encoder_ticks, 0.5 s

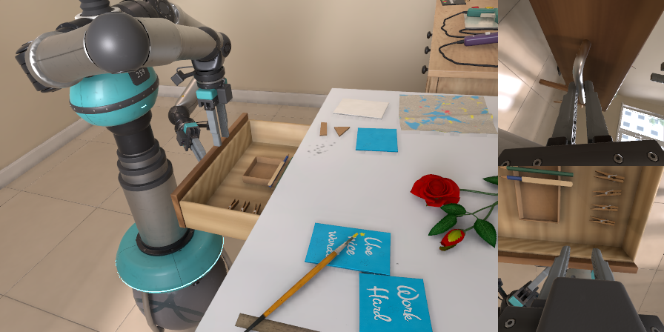R joints 106 22 -109 124 -84 71 -82, 282 -5 186, 0 1 -100, 0 -100 -1, 32. L joints 24 60 -122 122 -92 -62 40, 168 69 44, 72 -64 -28, 36 0 93, 10. Torso joints 108. Camera 714 -717 642, -38 74 -55, 92 39 -12
3256,2303,812,3460,1091,2856,1120,32,2319,2733,662,3438,997,1347,2507,10,108

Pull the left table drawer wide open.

3255,2303,811,3460,1090,2855,1120,32,2316,2733,664,3436,995,1347,2509,32,108
